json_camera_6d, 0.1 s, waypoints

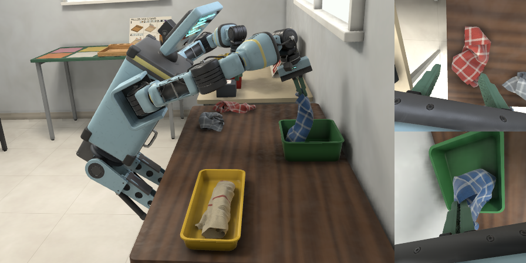R 380 -137 1503, 39 87 30, -91 33 24, 3. L 203 -272 2050, 6 93 35, -30 36 -89, 70. Base. Camera 645, -6 -93 -35
{"right": {"position": [0.380, -0.137, 1.503], "rotation": [-0.109, 0.364, -0.925, -0.914, 0.330, 0.237], "gripper": 0.003}, "left": {"position": [0.203, -0.272, 2.050], "rotation": [0.953, 0.048, -0.300, -0.297, 0.357, -0.886], "gripper": 0.070}, "base": [0.000, 0.000, 0.000]}

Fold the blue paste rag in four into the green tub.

{"right": {"position": [0.397, -0.120, 1.508], "rotation": [-0.101, 0.356, -0.929, -0.926, 0.306, 0.219], "gripper": 0.004}, "left": {"position": [0.203, -0.271, 2.050], "rotation": [0.950, 0.053, -0.307, -0.305, 0.358, -0.883], "gripper": 0.070}, "base": [-0.001, -0.001, 0.000]}
